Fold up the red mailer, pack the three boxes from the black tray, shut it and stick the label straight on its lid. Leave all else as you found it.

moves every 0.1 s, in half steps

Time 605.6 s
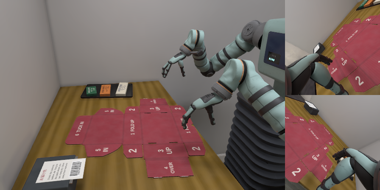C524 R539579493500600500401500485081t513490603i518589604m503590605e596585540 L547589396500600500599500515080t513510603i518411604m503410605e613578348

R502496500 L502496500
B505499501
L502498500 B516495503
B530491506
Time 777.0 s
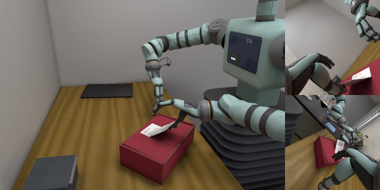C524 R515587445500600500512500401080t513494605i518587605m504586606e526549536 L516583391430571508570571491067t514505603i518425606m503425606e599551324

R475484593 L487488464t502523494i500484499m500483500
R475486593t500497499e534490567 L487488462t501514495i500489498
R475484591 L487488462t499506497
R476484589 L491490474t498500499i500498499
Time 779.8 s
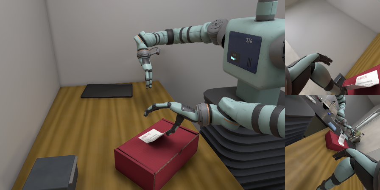C524 R506583475500600500513500401081t513489603i518589604m503589606e539542560 L513581383430571508570571491080t513505603i518411604m503411605e603543321

hold
hold
hold
hold
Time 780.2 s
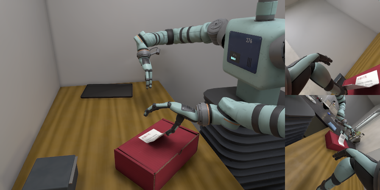C524 R506583475500600500513500401081t513489603i518589604m503589606e539542560 L513581383430571508570571491080t513505603i518411604m503411605e603543321

hold
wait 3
Lt501501500
hold
hold
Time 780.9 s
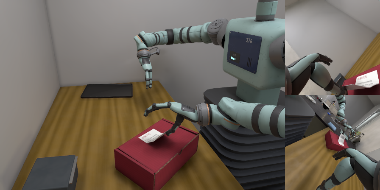C524 R506583475500600500513500401081t513489603i518589604m503589606e539542560 L513581383430571508570571491080t513505603i518411604m503411605e603543321

hold
hold
hold
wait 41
Lt502500500
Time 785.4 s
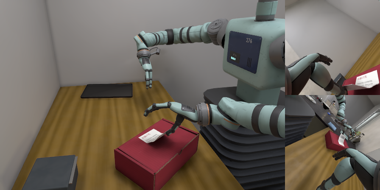C524 R506583475500600500513500401081t513489603i518589604m503589606e539542560 L513581383430571508570571491080t513505604i518411604m503411605e603543321

hold
hold
hold
Lt501501500
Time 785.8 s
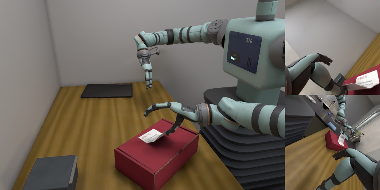C524 R506583475500600500513500401081t513489603i518589604m503589606e539542560 L513581383430571508570571491080t514505604i518411604m503411605e603543321

hold
Lt500501500
hold
hold
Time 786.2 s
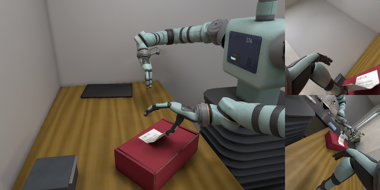C524 R506583475500600500513500401081t513489603i518589604m503589606e539542560 L513581383430571508570571491080t514505604i518411604m503411605e603543321

hold
Lt500500499
hold
hold
Lt500501500
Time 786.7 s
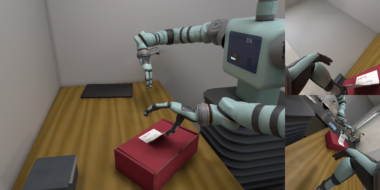C524 R506583475500600500513500401081t513489603i518589604m503589606e539542560 L513581383430571508570571491080t514504603i518411604m503411605e603543321

hold
hold
hold
hold
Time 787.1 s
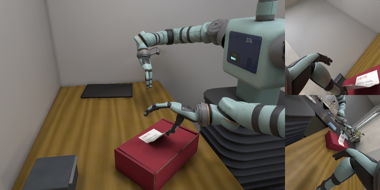C524 R506583475500600500513500401081t513489603i518589604m503589606e539542560 L513581383430571508570571491080t513505603i518411604m503411605e603543321

hold
hold
hold
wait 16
Lt501500500
